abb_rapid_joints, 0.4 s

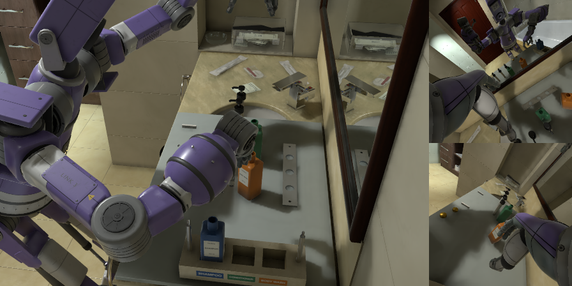R joints 105 36 -69 97 99 -72 -29, 494 -25 213, -1 -1 -100, 5 100 -1, 56, tips 15 11 125, 24 82 126, 7 83 126, -10 41 66. L joints 124 56 -38 92 73 -115 24, 492 343 486, 0 0 -100, -100 0 0, 96, tips 15 12 123, 21 -106 124, 4 -106 125, -13 -107 122. Torso joints 412. Base. Camera 570 -843 921, -12 79 -60, 99 15 0
T_ROB_R: MoveAbsJ [104.6,35.8,-69.2,97.2,98.7,-71.9,-29.0], vmax, fine, tool0;
T_ROB_R: g_MoveTo 55.7;
T_ROB_R: Set_thumb [15.1,11.5,124.6];
T_ROB_R: Set_index [23.6,81.9,126.0];
T_ROB_R: Set_middle [6.5,82.5,125.6];
T_ROB_R: Set_ring [-9.9,40.6,65.6];
T_ROB_L: MoveAbsJ [123.9,56.1,-38.1,91.9,72.7,-114.8,24.3], vmax, fine, tool0;
T_ROB_L: g_MoveTo 96.0;
T_ROB_L: Set_thumb [15.0,12.0,123.1];
T_ROB_L: Set_index [21.1,-105.7,124.2];
T_ROB_L: Set_middle [4.0,-106.2,125.3];
T_ROB_L: Set_ring [-12.5,-106.9,121.5];
Set_torso [412.1];
Set_base [0.0,0.0,0.0];

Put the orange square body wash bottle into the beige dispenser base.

T_ROB_R: MoveAbsJ [106.0,30.9,-72.6,99.7,84.8,-66.0,-4.0], vmax, fine, tool0;
T_ROB_R: g_MoveTo 55.9;
T_ROB_R: Set_thumb [15.2,10.7,124.6];
T_ROB_R: Set_index [23.6,82.1,126.0];
T_ROB_R: Set_middle [6.5,82.6,125.6];
T_ROB_R: Set_ring [-9.9,40.6,65.7];
T_ROB_L: MoveAbsJ [123.9,56.2,-38.1,91.9,72.7,-114.8,24.2], vmax, fine, tool0;
